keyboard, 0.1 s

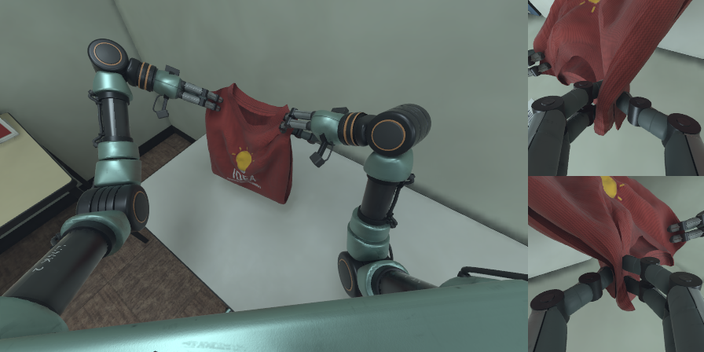R 64 344 385, -62 52 59, -67 -74 -4, 5, tips 0 -10 143, 12 12 146, -12 11 145. L -130 343 484, 86 49 9, -38 52 77, 1, tips 0 7 142, 12 -11 146, -12 -11 146. Base. Head -6 54. Camera 710, 0 81 58, 100 0 0

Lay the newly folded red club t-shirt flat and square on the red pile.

R> x5 L> x1
